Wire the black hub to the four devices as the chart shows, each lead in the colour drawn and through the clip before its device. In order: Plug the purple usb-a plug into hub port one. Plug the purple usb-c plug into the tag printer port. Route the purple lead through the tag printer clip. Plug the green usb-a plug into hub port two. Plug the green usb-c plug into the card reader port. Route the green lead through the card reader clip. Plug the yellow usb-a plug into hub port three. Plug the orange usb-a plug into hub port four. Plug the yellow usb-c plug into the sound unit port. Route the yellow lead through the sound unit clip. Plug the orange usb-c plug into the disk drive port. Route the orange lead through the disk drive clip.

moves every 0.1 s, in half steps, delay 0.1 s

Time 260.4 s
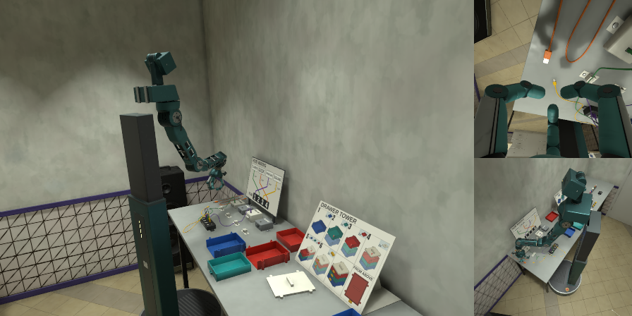C513 R448685790479595478527484405028t500477636i519511636m480511637e428622732

R498548511503532498500
R497542507
R499528503
R500514500
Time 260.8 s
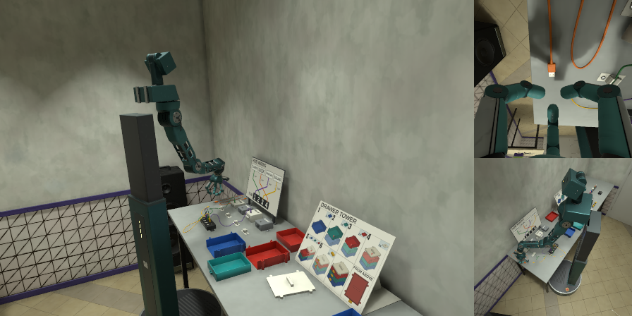C513 R447695793475596486502486401028t500477636i519511636m480511637e426623730

R500504500
hold
hold
hold
hold
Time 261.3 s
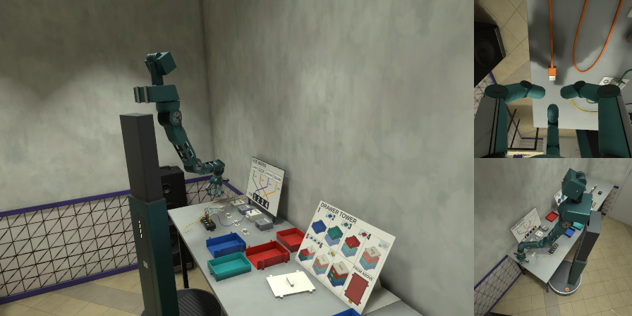C513 R447696793476596486502486401028t500477636i519511636m480511637e426622731

R501516502
R504532502500498500500
R505536504
R506534506501498497500
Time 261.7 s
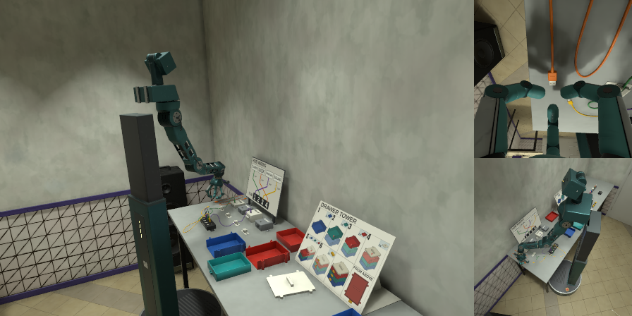C513 R448701793476596485503486401028t500477636i519511636m480511637e427622732

R502532503
R501526502
R500518500
R500510500
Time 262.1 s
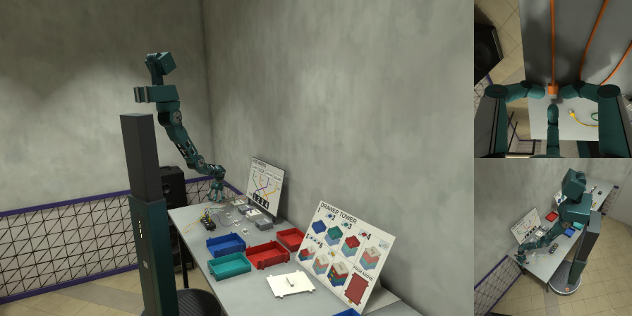C513 R448707794477596485504486401028t500477636i519511636m480511637e429619736

R500506500
R500504500
hold
hold
Rt500503500i498499500m503499500
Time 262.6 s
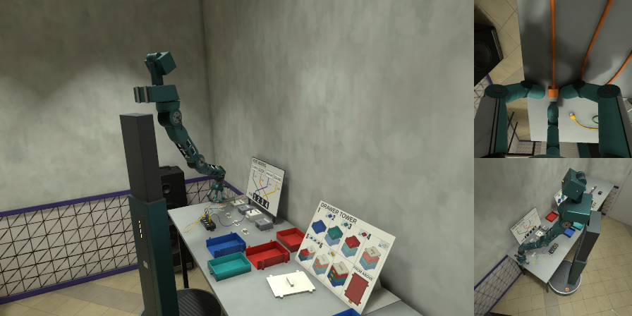C513 R448708794477596486504486401028t500478636i519511636m480511637e430618737

Rt500505500i496498500m504497500
hold
Rt500504500i496497500m505497500
Rt500499500i499499499m501499499
Rt500502499i496498498m504498498
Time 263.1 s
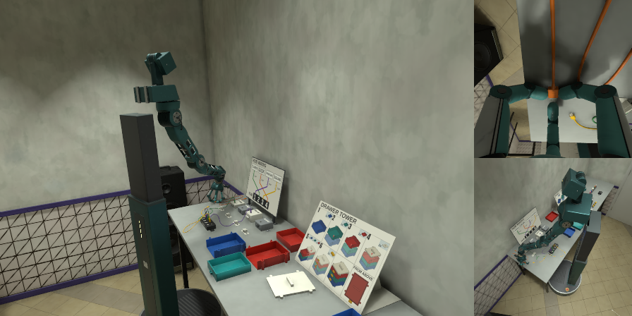C513 R448708794477596486504486401019t500482636i516509637m485509637e430618737

Rt500504497i494497496m505497496
R500494500t500504498
R500484500m503498498
R500480500t500504498
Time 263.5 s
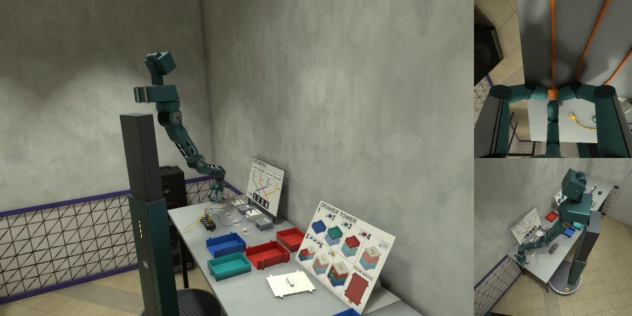C513 R448708794477596486504486401015t500482636i515509636m490506633e430619737

R500476500
R499470498
R499466498
R500476500
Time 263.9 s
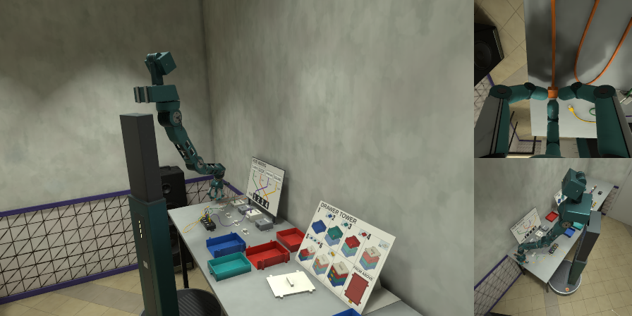C513 R448703794477596486504486401014t500483636i515509636m491505633e428621734

hold
hold
hold
R497490499500498500500t500505497i493496496m501499500
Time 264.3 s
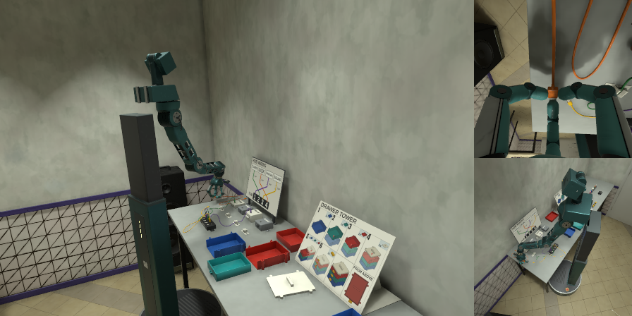C513 R448700794477596486504486401014t500483636i515509636m491505633e427621732

R494478499t500506496i491495494m503498498
R485468495501496502500
R476460492501494502500t500507496i490494494m503498499
R458454487500490500500
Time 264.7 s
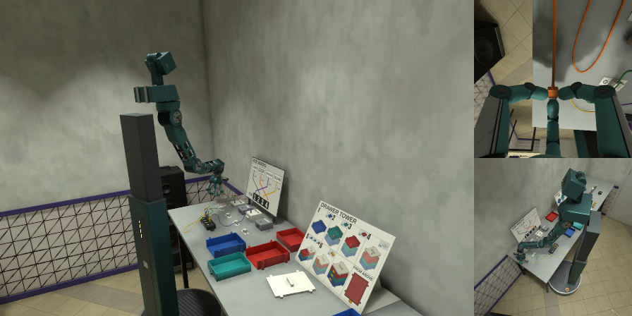C513 R446694793477596486506487401012t500483636i515509636m493504631e426622731

R443452482501486497500m501500500
R431452478501480497500i491495495m499501501
R422450475502476499500t500505497i493496495m497501501
R409448473502472499500i494497496m496502502
